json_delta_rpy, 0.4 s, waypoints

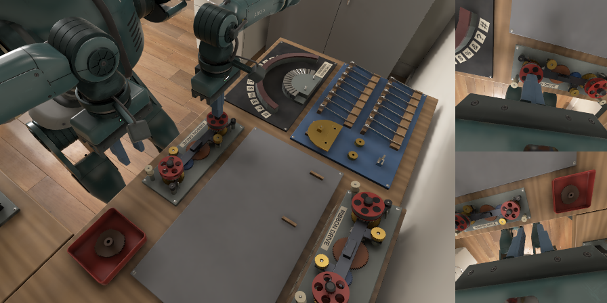R 302 -141 135, 0 0 -100, 0 -100 0, 26. L 335 80 73, 1 0 -100, 0 -100 0, 0. Base. Camera 604 -290 550, -31 49 -81, 82 57 2

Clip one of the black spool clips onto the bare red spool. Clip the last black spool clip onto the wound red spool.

{"right": {"position": {"x": 3.3, "y": 0.1, "z": 0.2}, "rotation": {"roll": -0.1, "pitch": 0.2, "yaw": -0.1}}, "left": {"position": {"x": 0.2, "y": -0.3, "z": -17.0}, "rotation": {"roll": 0.1, "pitch": 0.7, "yaw": 0.0}}, "base": {"forward": -0.1, "left": 0.0, "turn_left": 0.0}}
